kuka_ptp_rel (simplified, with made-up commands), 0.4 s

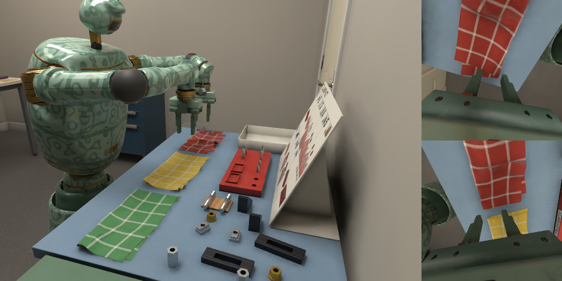R joints 111 11 -91 98 -119 108 -38, 473 15 81, -1 0 -100, 100 0 -1, 43. L joints 109 52 -90 120 128 -111 20, 470 215 71, 0 0 -100, -99 -11 0, 41. Torso joints 187. Base. Camera 844 -935 430, -26 90 -36, 96 28 2

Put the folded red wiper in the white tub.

R: PTP_REL {A1 -0.56, A2 -3.58, A3 -0.29, A4 -2.87, A5 -0.25, A6 -0.53, A7 0.96}
L: PTP_REL {A1 -0.77, A2 1.92, A3 1.10, A4 0.57, A5 0.29, A6 -0.81, A7 -6.00}
